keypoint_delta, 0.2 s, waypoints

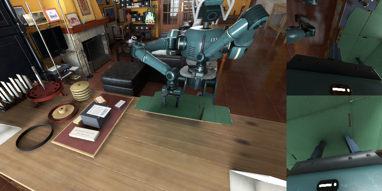R 136 585 687, -2 100 -6, -95 0 30, 66. L 328 557 815, -14 96 -23, -30 -26 -92, 0. Base. Camera 1450, -4 59 81, 100 6 0

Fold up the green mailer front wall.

R498516500498500501506500497 L496568478495501504494500505 B500501500
